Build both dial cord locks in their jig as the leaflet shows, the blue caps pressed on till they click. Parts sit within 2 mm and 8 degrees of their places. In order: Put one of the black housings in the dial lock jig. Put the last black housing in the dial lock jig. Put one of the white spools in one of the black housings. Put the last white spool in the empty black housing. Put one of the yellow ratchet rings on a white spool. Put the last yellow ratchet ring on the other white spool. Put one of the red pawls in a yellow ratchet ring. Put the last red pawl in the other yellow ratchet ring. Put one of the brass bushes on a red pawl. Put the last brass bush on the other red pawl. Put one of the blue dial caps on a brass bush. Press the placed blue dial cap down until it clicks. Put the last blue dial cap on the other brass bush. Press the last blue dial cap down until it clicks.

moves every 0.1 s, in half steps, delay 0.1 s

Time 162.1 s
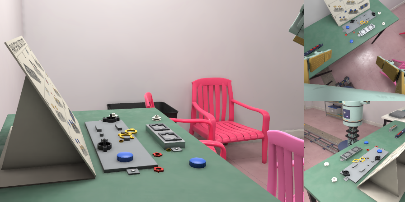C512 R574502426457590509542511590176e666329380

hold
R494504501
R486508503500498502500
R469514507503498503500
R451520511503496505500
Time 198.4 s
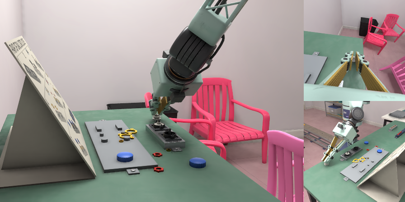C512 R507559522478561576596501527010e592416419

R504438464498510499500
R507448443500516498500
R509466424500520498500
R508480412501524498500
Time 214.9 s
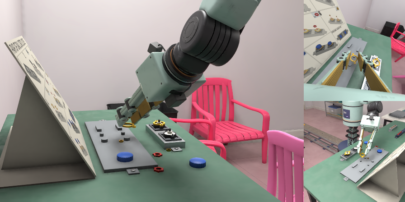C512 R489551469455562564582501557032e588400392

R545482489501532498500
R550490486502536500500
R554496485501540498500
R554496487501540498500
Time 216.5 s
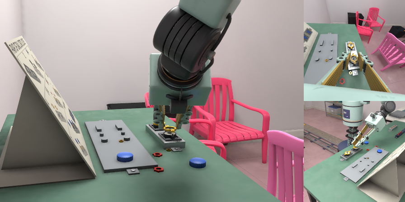C512 R514554463498562578600500502032e581405380

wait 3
R500502498502500500500
R500504498
R500508498
R500512500
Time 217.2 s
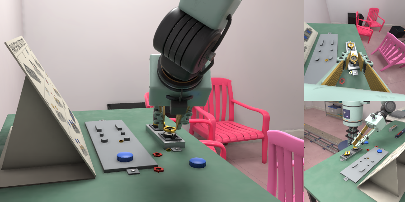C512 R514554463499562579600500502032e580406379

R500512500
R500508500
hold
hold
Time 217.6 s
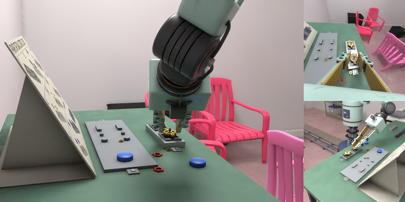C512 R514556463499562579600500502032e580407379

R500502500500500500510
R500502500500500500508
hold
hold
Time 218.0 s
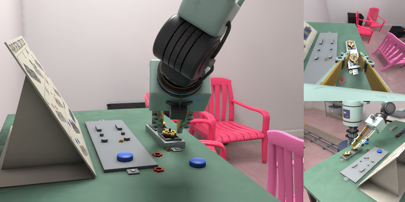C512 R514557463499562579600500502040e580407379

hold
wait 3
R500490500
R500476500
R499456494500498500500
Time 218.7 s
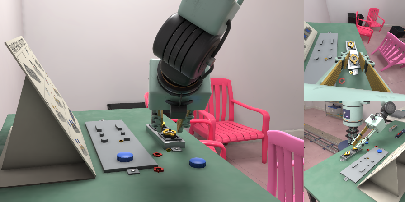C512 R514553463498561579600500502040e581405379

R499448486498494500500
R493456463496486499500
R490474441495476497493
R484494424493470497500
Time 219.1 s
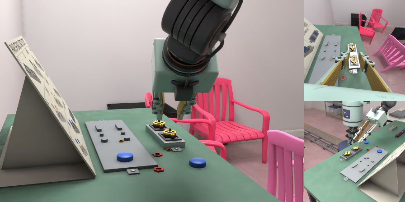C512 R513546455491563577599499513040e585395375

R485506419493468497500
R484510415491466498500
R484512413491466496500
R487510417491466496500
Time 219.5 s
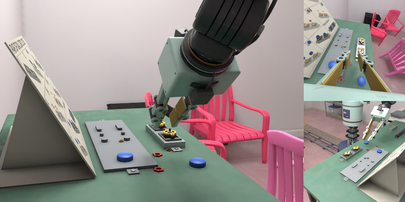C512 R510547438474566570593499536033e588388368

R485514419489468496500
R487526429489472498500
R489538443491476498500
R492546465494484499500
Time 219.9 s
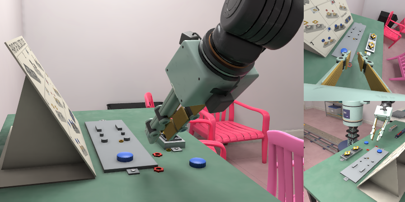C512 R507552423462570560584499554033e589386364

R494540483496492501500
R499530494
R500518498
R500508500
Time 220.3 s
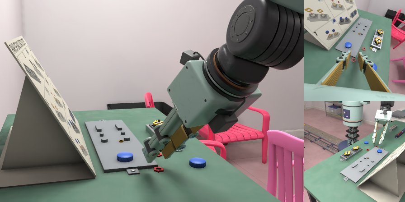C512 R507559420460571558582500557033e586390364

R500504500
hold
hold
hold
hold
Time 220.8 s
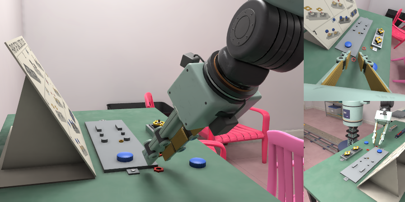C512 R507559420460571557582500557033e586390364

hold
R500502500500500500497
R500504500
R500506500
R500508500
R500512500
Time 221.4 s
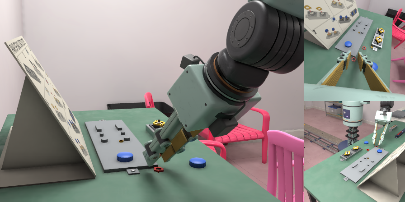C512 R507560420460571557582500557030e586391365

R500516500
R500516500
R500512500
hold
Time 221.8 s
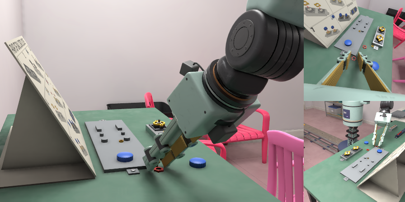C512 R507563420460571558582500557030e584394365

hold
R500502500500500500470
hold
hold
hold
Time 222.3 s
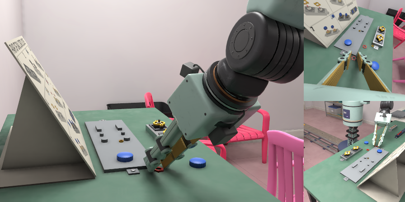C512 R507564420460571558582500557023e584394365

hold
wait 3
R500490500
R500476500
R500452508500502500500
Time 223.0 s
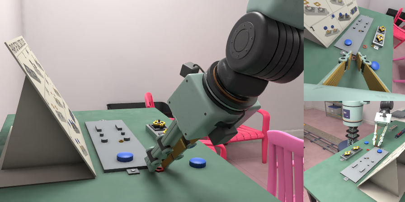C512 R507562420460571558582500557022e585392365

R501438520498506499500
R500440545498512499500
R502454569498520499500
R501472592498524499500
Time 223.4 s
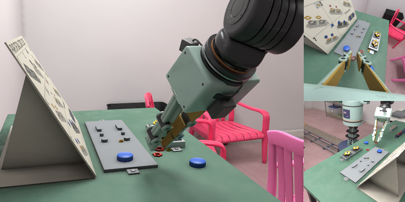C512 R507550429465572560586501550022e591384368

R501484600498528499500
R503492608498530499500
R503494610498530500500
R501490611498528500500
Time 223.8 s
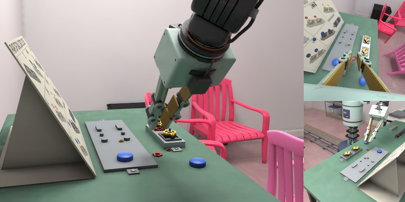C512 R507548448477575563594500534022e591388379

R501490611498528500500
R503492610500530500500
R503492608500530500500
R503504598500526500500
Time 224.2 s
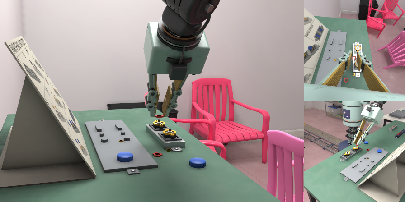C512 R507546471492577563599500513022e590396392

R501520584500520500500
R502534553504512501500
R502540524504506501500
R501530506
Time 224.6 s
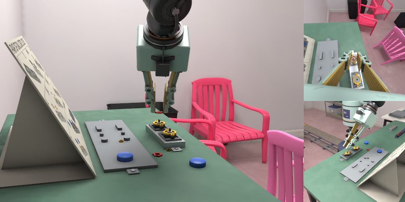C512 R508550486501578562600500499022e587406399

R500520500
R500510498
R500504498
hold
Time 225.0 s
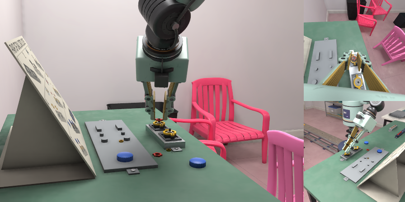C512 R507554486501577564600500499022e586408399

hold
R500500500
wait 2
R500502500
R500504500499500502500
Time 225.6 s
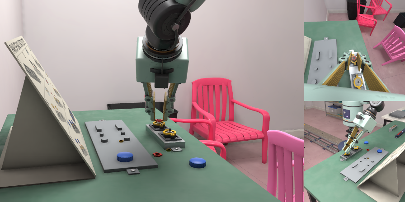C512 R507554486501577564600500499022e586408399

R500504500500500500500
R500504498500500498500
R499502496
R501502496501500498500
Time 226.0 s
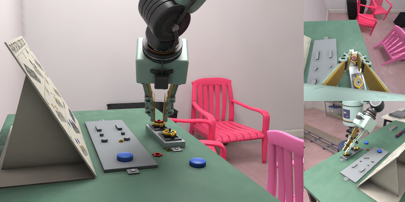C512 R507555486501577563600500499022e586409399

R503502493510500500500
R501502494518500500500
R499500496
R498500500504500499500
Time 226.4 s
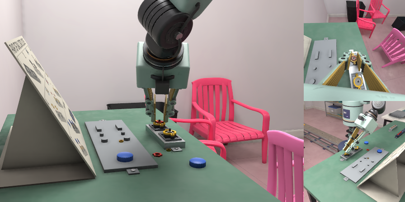C512 R508555485501572570600500499022e584410396

hold
hold
hold
R500500500500500500516
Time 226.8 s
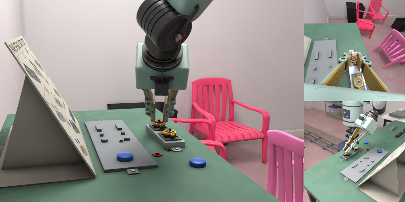C512 R508555485501572569600500499022e584410397

hold
hold
hold
hold
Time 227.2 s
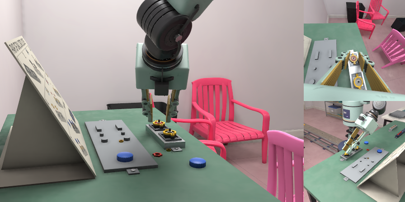C512 R508555485501572569600499499038e584410397

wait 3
R500488500
R500474500
R499448496498496500500
R498432492498492500500
R500438484495482497500
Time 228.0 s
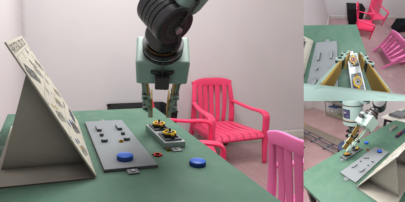C512 R507548485499572569600500501038e587402395

R498462474492472494495
R501486471490466492500
R501494469490464492500
R500500473490464492500
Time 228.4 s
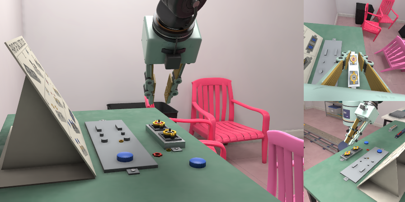C512 R507541479489576564598496522033e594391394

R500502475490466492500
R501502477488464495500
R501502477489464496500
R501500479491464496500
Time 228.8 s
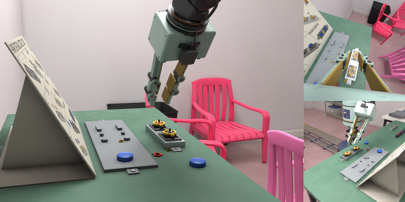C512 R507541474477580556588493546033e600384396

R499500478491464496500
R499502480491462498500
R501502479492462500500
R501500479492462500500
